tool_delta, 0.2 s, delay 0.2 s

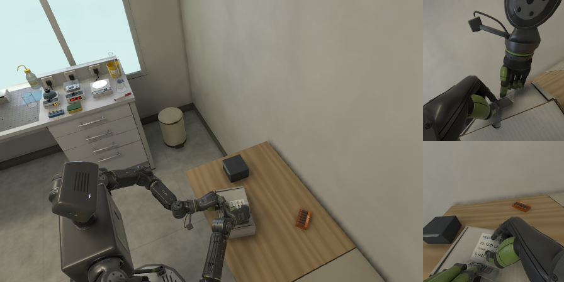R 66 1148 681, -10 71 70, 99 0 15, 16, tips 15 25 124, 15 68 125, 7 44 74, -10 40 66, -21 39 60. L 5 1141 682, 76 63 13, -60 77 -22, 0, tips 15 -41 124, 17 -52 125, 6 -45 63, -10 -43 56, -22 -42 51. Base. Camera 2106, -4 71 70, 100 5 0

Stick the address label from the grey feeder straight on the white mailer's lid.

R487500512496501498499t500500499i500500500m500500500r500500500l500500500 L500500500t501493497i501508497m500500500r500500500l500500500 B500500500
